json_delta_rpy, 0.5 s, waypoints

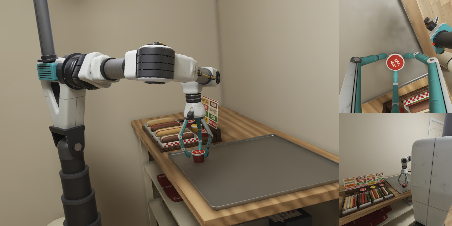R 309 -437 40, 0 0 -100, -2 100 0, 61, tips 0 -37 200, 32 18 200, -31 18 199. Base. Camera -625 -1296 504, 67 71 -23, 71 -70 -10

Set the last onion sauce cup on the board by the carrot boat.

{"arm": {"position": {"x": 0.0, "y": -0.1, "z": 0.1}, "rotation": {"roll": -0.1, "pitch": 0.1, "yaw": 0.0}, "grip": 0.20, "thumb": {"thumb_x": 0.0, "thumb_y": 10.6, "thumb_z": -1.4}, "index": {"index_x": -11.2, "index_y": -6.9, "index_z": -1.9}, "middle": {"middle_x": 9.6, "middle_y": -5.5, "middle_z": -1.4}}}
